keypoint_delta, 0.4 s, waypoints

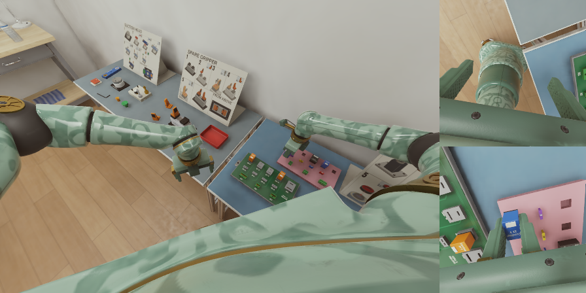R 313 620 384, -1 100 1, 65 0 76, 20. L -91 544 246, 0 100 0, 95 0 30, 110. Base. Camera 701, 0 83 56, 100 0 0

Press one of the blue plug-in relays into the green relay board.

R463502468526500509473501489
